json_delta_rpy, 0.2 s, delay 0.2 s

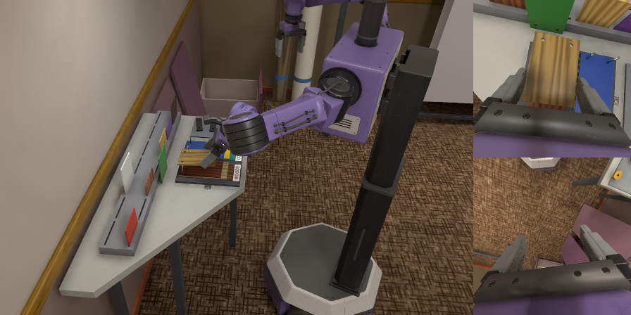R 383 -291 257, 0 0 -100, 62 79 0, 94. L 449 282 83, 55 23 -80, 38 -92 0, 88. Base. Camera -114 1199 935, 34 -70 -63, -89 -45 2

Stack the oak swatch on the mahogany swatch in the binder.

{"left": {"position": {"x": 0.0, "y": 0.2, "z": -6.8}, "grip": 0.85}}
